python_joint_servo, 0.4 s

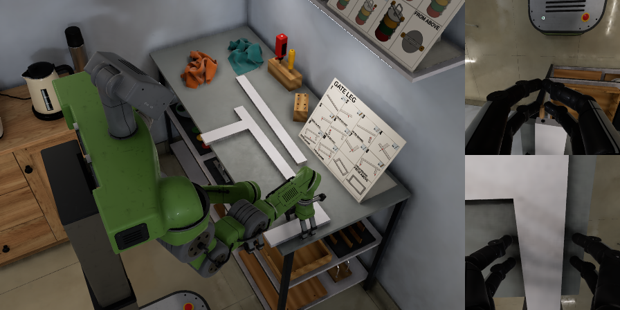R joints -21 19 47 16 30 -99 141, 567 -16 19, -1 -1 -100, 0 -100 1, 80, tips 18 -48 147, 18 48 147, -18 48 147, -18 -48 147. L joints -34 -30 58 72 45 -115 -18, 364 -29 38, 2 -17 -99, 0 99 -17, 0, tips 19 5 146, 18 -7 146, -18 -9 147, -18 9 147. Torso joints 739. Base. Camera -81 -810 1463, 30 62 -73, 90 -44 -1
right.servo_j([-0.358, 0.338, 0.815, 0.273, 0.526, -1.725, 2.461])
right.gripper.move(0.080)
right.move_thumb(0.018, -0.048, 0.147)
right.move_index(0.018, 0.048, 0.147)
right.move_middle(-0.018, 0.048, 0.147)
right.move_ring(-0.018, -0.048, 0.147)
left.servo_j([-0.586, -0.530, 1.018, 1.258, 0.792, -2.001, -0.306])
left.gripper.move(0.000)
left.move_thumb(0.019, 0.005, 0.146)
left.move_index(0.018, -0.007, 0.146)
left.move_middle(-0.018, -0.009, 0.147)
left.move_ring(-0.018, 0.009, 0.147)
torso.move(0.739)
base.move(0.000, 0.000, 0.000)

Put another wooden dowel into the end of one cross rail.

right.servo_j([-0.358, 0.340, 0.802, 0.276, 0.518, -1.707, 2.453])
right.gripper.move(0.050)
right.move_thumb(0.018, -0.034, 0.147)
right.move_index(0.018, 0.033, 0.147)
right.move_middle(-0.018, 0.033, 0.147)
right.move_ring(-0.018, -0.033, 0.147)
left.servo_j([-0.578, -0.499, 0.969, 1.236, 0.759, -1.936, -0.353])
left.move_thumb(0.019, 0.000, 0.144)
left.move_index(0.018, 0.000, 0.144)
left.move_middle(-0.018, 0.001, 0.142)
left.move_ring(-0.018, -0.001, 0.143)
